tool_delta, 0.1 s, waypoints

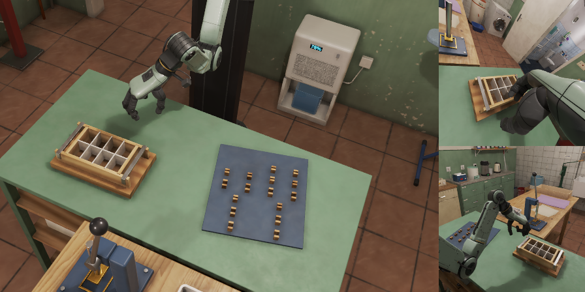R -156 1112 1045, 1 100 0, -96 1 -29, 55, tips 19 19 149, 31 93 150, 8 93 150, -13 48 79. Base. Camera 1333, 6 77 63, 100 -7 0

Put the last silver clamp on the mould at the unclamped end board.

R503492498500499498501t500500500i500500500m500500500r500500499 B501500500
